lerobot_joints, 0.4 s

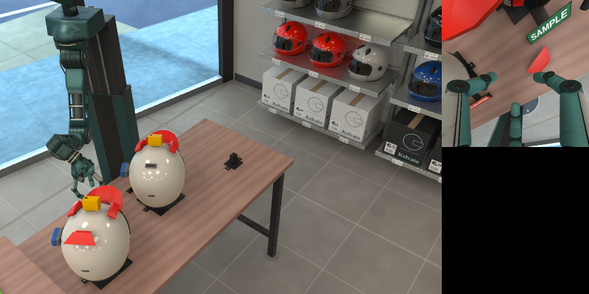R joints -12 20 106 49 -102 124, 469 187 168, 5 17 -98, -3 -98 -18, 73, tips 0 -45 153, 39 22 152, -38 22 152. Torso joints 690. Base. Camera 1603 1021 1424, -76 -19 -62, -23 97 -1
{"j1.pos": -11.7, "j2.pos": 20.1, "j3.pos": 105.9, "j4.pos": 48.8, "j5.pos": -101.6, "j6.pos": 124.2, "grip.pos": 49, "thumb_x.pos": 0.0, "thumb_y.pos": -45.5, "thumb_z.pos": 152.9, "index_x.pos": 38.6, "index_y.pos": 22.3, "index_z.pos": 152.1, "middle_x.pos": -38.5, "middle_y.pos": 22.2, "middle_z.pos": 152.5, "t1.pos": 690.5, "forward.pos": 0.0, "left.pos": 0.0, "turn_left.pos": 0.0}

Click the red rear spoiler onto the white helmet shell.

{"j1.pos": -3.7, "j2.pos": 23.1, "j3.pos": 84.5, "j4.pos": 50.9, "j5.pos": -94.3, "j6.pos": 108.5, "grip.pos": 50, "thumb_x.pos": 0.0, "thumb_y.pos": -45.3, "thumb_z.pos": 152.9, "index_x.pos": 38.3, "index_y.pos": 22.3, "index_z.pos": 152.2, "middle_x.pos": -38.2, "middle_y.pos": 22.5, "middle_z.pos": 152.7, "t1.pos": 690.5, "forward.pos": 0.0, "left.pos": 0.0, "turn_left.pos": 0.0}
